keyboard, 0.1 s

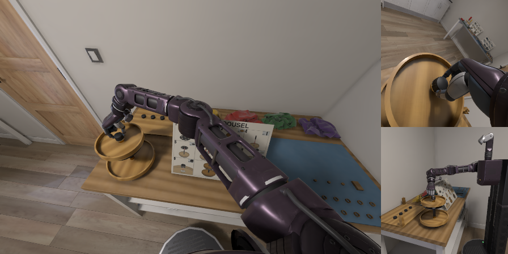R -306 411 351, 0 100 0, -96 0 -27, 17, tips 11 19 105, 14 60 106, 5 37 59, -8 35 52, -18 34 47. Base. Head -16 46. Camera 630, 0 72 70, 100 0 0

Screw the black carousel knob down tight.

> x15 thumb -3 -15 4 index -2 15 4
